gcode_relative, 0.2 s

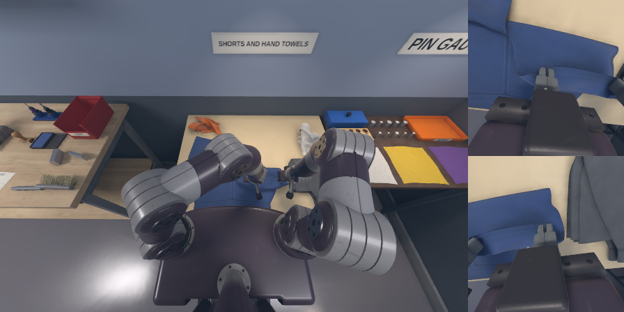R 343 -255 872, 33 0 -94, 1 -100 0, 4. L 339 -93 872, 33 -1 -94, 0 -100 1, 4. Base. Head 0 58. Camera 10 -2 1623, 53 0 -85, 0 -100 0

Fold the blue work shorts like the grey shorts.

T1 G91 G1 X14.2 Y0.1 Z6.7 A0.0 B-0.7 C-0.5 S5.3
T2 G91 G1 X14.8 Y-0.7 Z6.7 A0.2 B-0.5 C0.0 S0.0
